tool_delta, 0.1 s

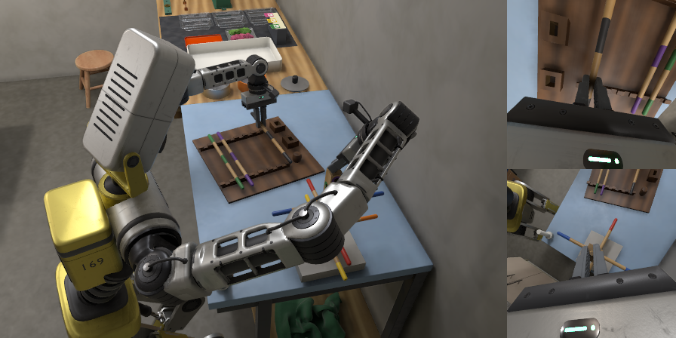R 193 688 764, -43 84 32, 59 0 81, 8. L 30 930 1251, 8 98 -19, -91 -1 -42, 10. Base. Camera 1005, 0 68 74, 100 0 0

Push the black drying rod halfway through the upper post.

R495501507501499500492 L512499486502501502490
